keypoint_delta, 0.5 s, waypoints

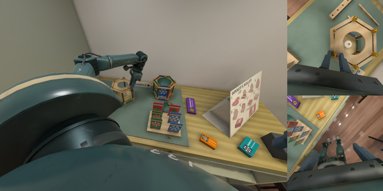R 307 195 25, 0 100 0, 67 0 -74, 110. L -89 430 552, -35 93 -13, -35 0 94, 25. Base. Head 48 44. Camera 593, 0 69 72, 100 0 0

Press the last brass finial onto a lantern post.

R500500500 L521453467508504497513504499 B500500500
